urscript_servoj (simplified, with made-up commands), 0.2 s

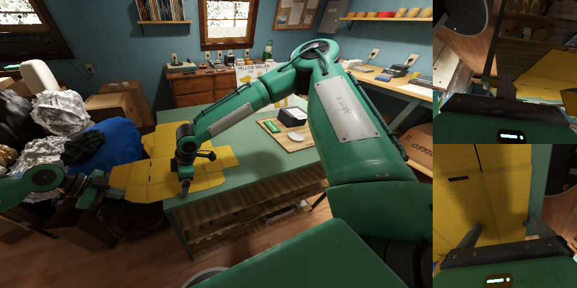R joints 114 22 -122 116 103 -46 175, 480 -12 16, 2 25 -97, -100 3 -1, 110. L joints 95 63 -109 117 123 -47 121, 485 177 19, -6 -68 -73, 100 -8 0, 0. Torso joints 531. Base. Head -20 41. Camera 132 -28 491, 71 -26 -66, -34 -94 0
right: servoj([1.9907, 0.3878, -2.1379, 2.0159, 1.7947, -0.8082, 3.0530])
right: rq_move(0)
left: servoj([1.6554, 1.0965, -1.8968, 2.0383, 2.1409, -0.8281, 2.1075])
left: rq_move(255)
set_torso([0.531])
set_base([0.000, 0.000, 0.0000])
set_head([-0.3495, 0.7193])

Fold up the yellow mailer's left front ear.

right: servoj([1.9600, 0.3892, -2.1287, 1.9940, 1.8330, -0.8167, 3.0112])
left: servoj([1.6936, 1.0647, -1.8742, 2.0614, 2.1383, -0.8346, 2.1888])
set_base([0.000, 0.000, -0.0001])
set_head([-0.3485, 0.7193])
